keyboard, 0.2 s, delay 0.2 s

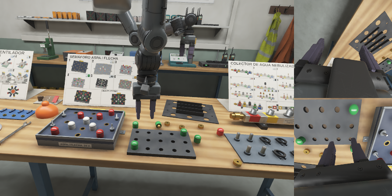R 5 289 536, 0 100 0, -99 0 -14, 41. L 255 129 1056, 0 100 0, 30 0 -95, 94. Base. Camera 399, 2 38 93, 100 -4 0

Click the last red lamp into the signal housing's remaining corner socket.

R> d48 w6 q3
